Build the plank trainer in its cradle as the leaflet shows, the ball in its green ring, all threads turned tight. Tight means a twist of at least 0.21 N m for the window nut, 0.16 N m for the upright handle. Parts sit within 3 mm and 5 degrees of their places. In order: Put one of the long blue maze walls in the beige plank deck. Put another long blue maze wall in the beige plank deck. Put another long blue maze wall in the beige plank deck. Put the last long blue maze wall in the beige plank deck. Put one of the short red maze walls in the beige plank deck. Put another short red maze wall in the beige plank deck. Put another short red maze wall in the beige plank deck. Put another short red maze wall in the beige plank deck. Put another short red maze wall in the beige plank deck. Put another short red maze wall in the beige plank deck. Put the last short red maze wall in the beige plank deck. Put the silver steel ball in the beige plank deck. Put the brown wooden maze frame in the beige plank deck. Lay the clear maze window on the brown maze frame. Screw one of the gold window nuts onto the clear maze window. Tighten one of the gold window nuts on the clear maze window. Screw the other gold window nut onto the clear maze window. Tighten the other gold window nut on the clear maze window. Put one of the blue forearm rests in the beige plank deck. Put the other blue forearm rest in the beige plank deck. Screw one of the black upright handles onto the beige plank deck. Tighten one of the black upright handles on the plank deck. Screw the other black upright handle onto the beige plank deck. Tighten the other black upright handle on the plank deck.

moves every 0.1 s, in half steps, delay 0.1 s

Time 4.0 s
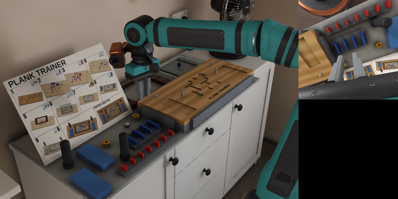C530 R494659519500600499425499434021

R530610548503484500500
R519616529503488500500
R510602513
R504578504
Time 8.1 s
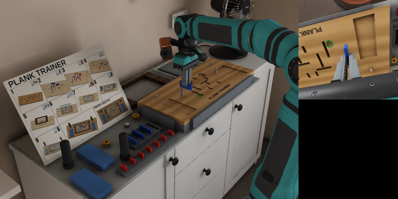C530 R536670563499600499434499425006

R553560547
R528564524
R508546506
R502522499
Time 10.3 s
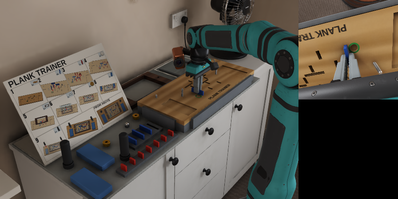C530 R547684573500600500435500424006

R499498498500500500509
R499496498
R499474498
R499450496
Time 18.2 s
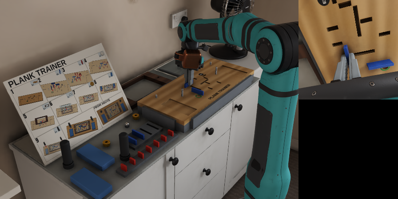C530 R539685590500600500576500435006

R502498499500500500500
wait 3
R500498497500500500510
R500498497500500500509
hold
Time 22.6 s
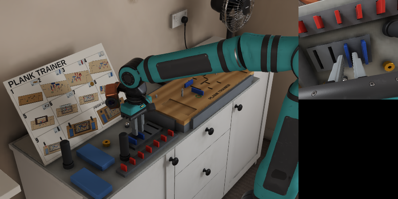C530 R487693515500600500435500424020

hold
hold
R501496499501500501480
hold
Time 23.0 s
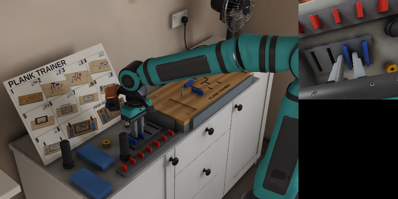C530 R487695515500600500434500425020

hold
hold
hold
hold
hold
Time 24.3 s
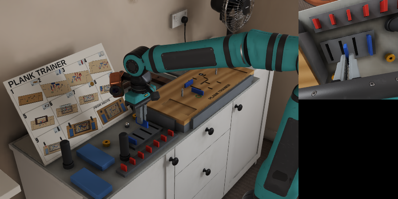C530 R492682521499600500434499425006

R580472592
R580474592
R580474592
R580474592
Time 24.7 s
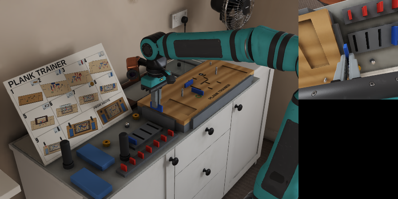C530 R506677537498600499434499425006

R581474594
R581474594
R581474594
R581474592
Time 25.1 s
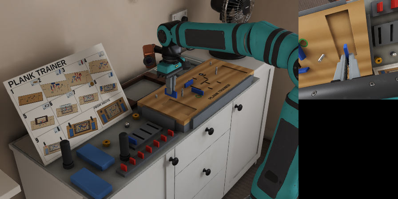C530 R522672556498600500434499425006

R580474592
R580474593
R580480595
R579490591
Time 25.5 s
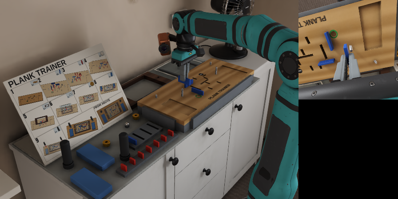C530 R534668571498600500434499425006

R567526575500498497500
R549562556
R528578532
R512570514502500499500
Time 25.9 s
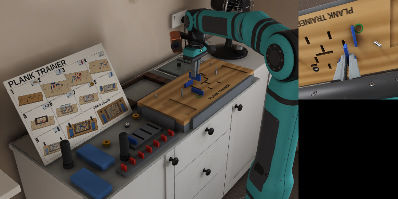C530 R545674584499600499435499424006

R503540500
R500518497
hold
hold
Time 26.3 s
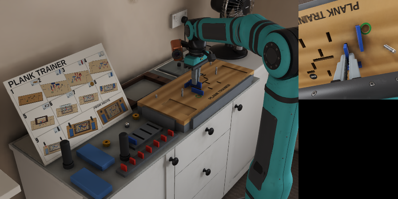C530 R546681585500600500435500424006

hold
R500500500
R500504500
R500510500
R499512498
R499512498
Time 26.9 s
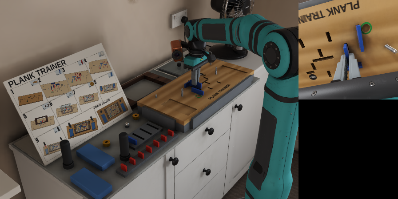C530 R546682585500600500435500424006

R499512498
R502510499
R502506499
hold
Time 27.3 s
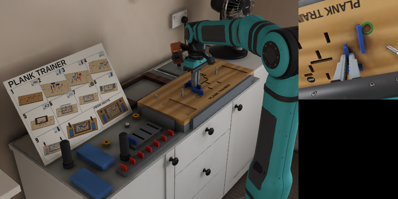C530 R546684585500600500435500424006

hold
R502498499500500500500
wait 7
R502498499500500500510
R502498499500500500509
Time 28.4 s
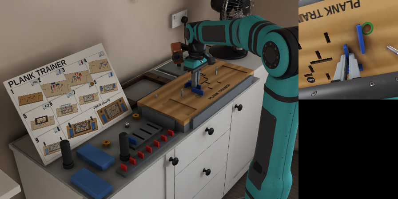C530 R546684585499600500434499424007

R500496497
R500476497
R497450497
R487424485502500499500
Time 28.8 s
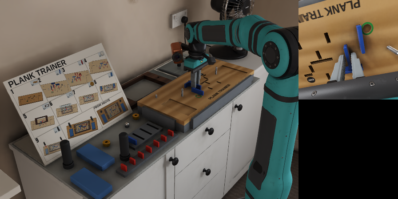C530 R546684585499600500434499425015

R472412466
R452434439
R433468418
R424504405
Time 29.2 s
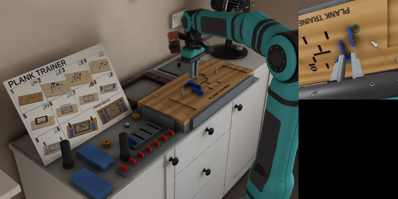C530 R541670580500600501434500425015

R420518403498500501505
R420524403
R420524402
R420524402
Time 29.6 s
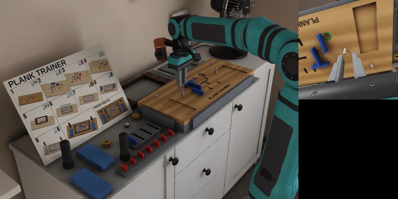C530 R525673561500600500434500425020

R421524401
R420524403
R420524403
R420526403
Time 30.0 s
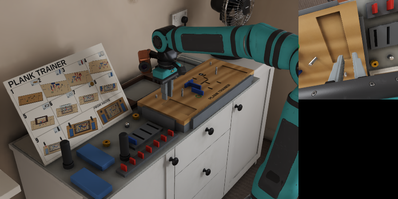C530 R511677543500600501434501425020

R420526402
R420526402
R420524402
R420524402
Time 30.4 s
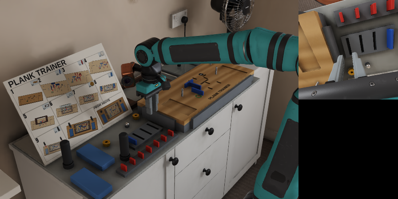C530 R498681528500600501434501425020

R422524404
R434528417
R449528435
R470522462
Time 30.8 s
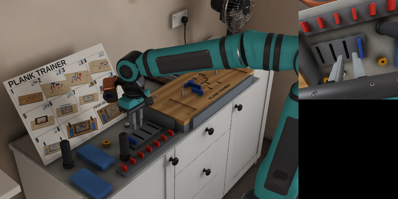C530 R484686512500600501434501425020

R487512482
hold
hold
R502498499500500500500
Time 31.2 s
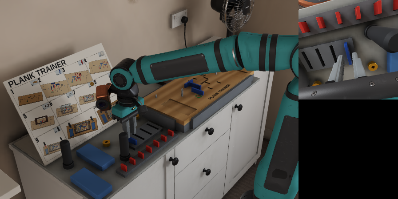C530 R480689507500600500434500425020

hold
hold
R500508500
R500518500
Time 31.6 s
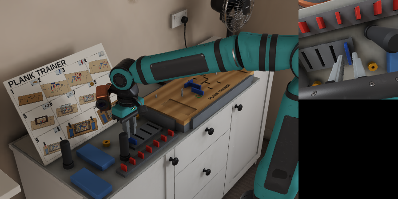C530 R480689507500600500434500425020

R501526502
R501526502
R500518500
R502508499
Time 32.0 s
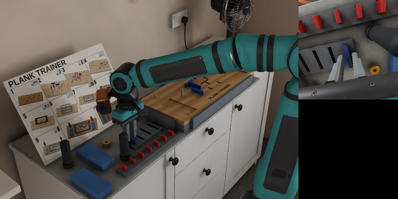C530 R480693507500600500434500425020

hold
R502498499500500500480
R502498499
hold
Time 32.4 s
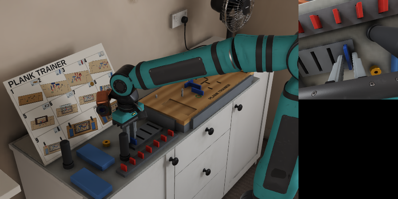C530 R480695507500600500434500425010

hold
R503496500
R503474500
R504444502
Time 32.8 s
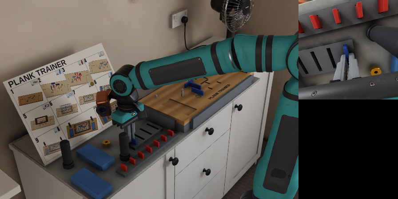C530 R480694507500600500434500425006

R517418517500492500500
R535410539500480500500
R556430562500468500500
R568456579500462500500
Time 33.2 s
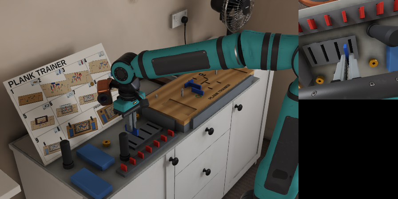C530 R483683510500600500438500421006

R576476586502458499500
R577482587502456499500
R577484588502454499500
R577484589502454499500
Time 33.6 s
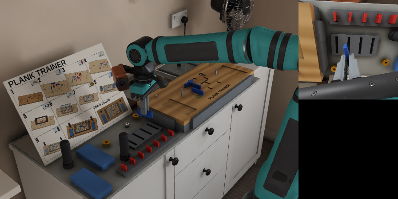C530 R495676525499600499460499408006

R577484590502456499500
R577484588501456498500
R578484587502456498500
R577484588502456498500
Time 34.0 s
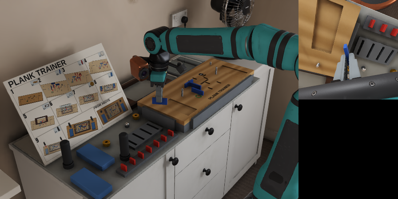C530 R510673543499600499490499400006

R578484588502456498500
R577484590502456498500
R577486589502454498500
R576484590502454498500
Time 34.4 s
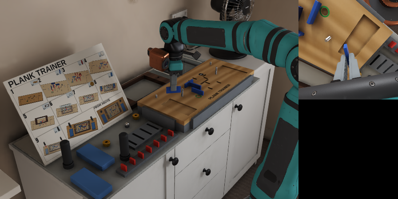C530 R522671557499600499515500401006

R577484588501456498500
R578484590501456498500
R576484589501456498500
R577484589501456498500
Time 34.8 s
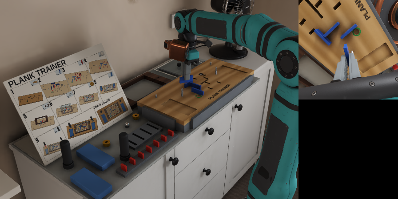C530 R536668573499600499541500409006

R577488588501456498500
R577494588502456497500
R566524576503462497500
R554562562501468499500
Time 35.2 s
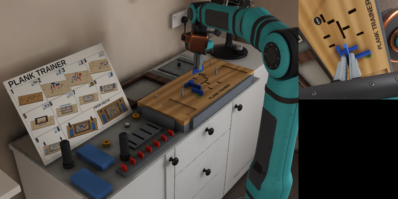C530 R551666591499600500567500426006

R533582538501480499500
R516578518
R502550503
R499524498
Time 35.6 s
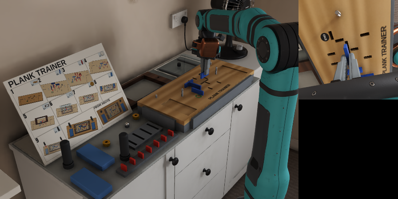C530 R557678598500600500576500434006

hold
hold
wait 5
R500500497
R499504496
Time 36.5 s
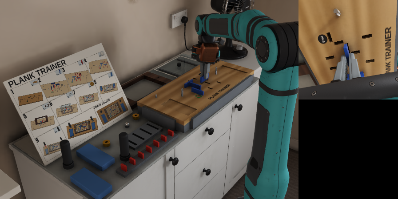C530 R557681598500600500576500434006

R499508496
R499510496
R500512497
R500512497
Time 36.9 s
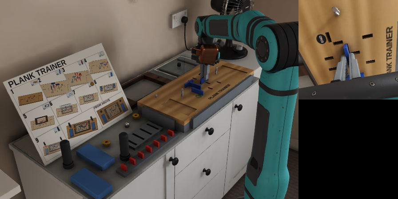C530 R557683597500600500575500434006

R500514497
R500506497
hold
hold
R500498497
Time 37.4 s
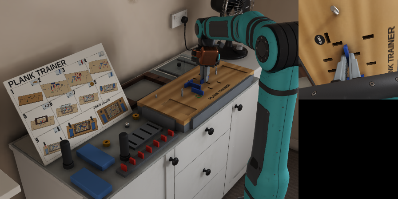C530 R557685597500600500576500434006

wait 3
R500498500500500500510
R500498500500500500509
hold
R500498497
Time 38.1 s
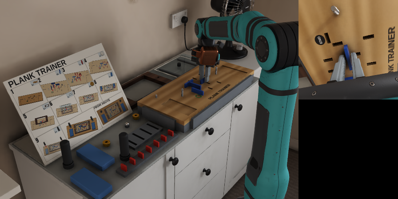C530 R557685597500600500576500434015

R500492497
R498468494
R495444488500504500500
R484438466500518500500
R473454442500532500500
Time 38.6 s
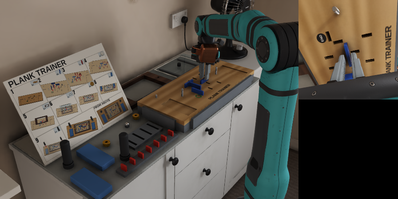C530 R556680597500600500575500434015

R463476425500542500500
R459492418500544500500
R460502416500544500500
R458504416499544502505
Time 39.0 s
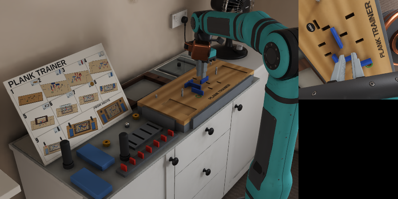C530 R551675585500600500558500419015

R461504416499544502500
R460502417499546502500
R461504417500546500500
R460504417499544502500
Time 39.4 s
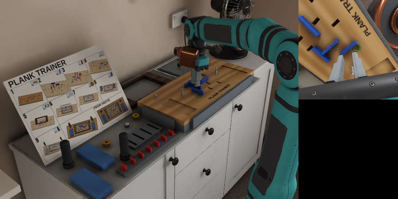C530 R543676570500600500533500406020

R460504417500544502500
R460504417500544502500
R460502416500546502500
R460504417500544502500
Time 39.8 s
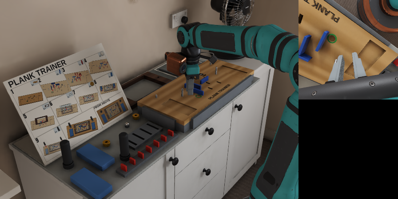C530 R536677555500600500505500400020

R460504418500544502500
R459504418500544500500
R459502418498546502500
R459504416499546502500
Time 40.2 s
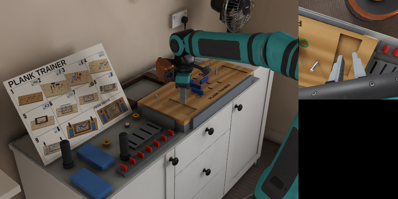C530 R529678541500600501477501403020

R460504416499544503500
R459506417500544500500
R461518419498544501500
R464532426498540501500
